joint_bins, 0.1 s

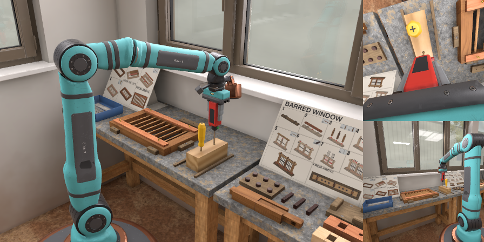R joints 51 -3 107 0 76 -16, 416 -436 204, 0 0 -100, 58 82 0, 42. Camera -942 -546 797, 90 17 -41, 18 -98 -1

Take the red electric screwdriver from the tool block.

123 128 125 128 130 133 74
